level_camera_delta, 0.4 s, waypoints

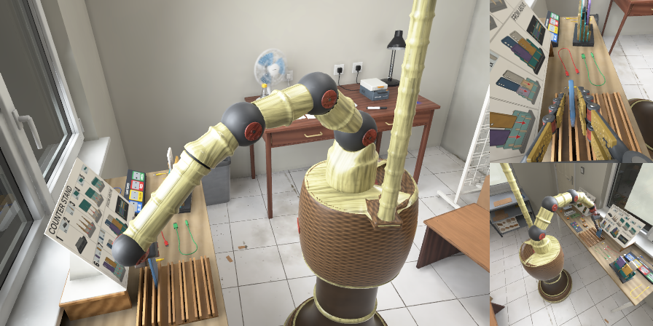R -353 800 832, -13 70 70, 98 -1 19, 24. Base. Camera 871, -3 51 86, 100 6 0

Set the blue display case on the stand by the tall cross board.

R501500500499500500482 B500500500
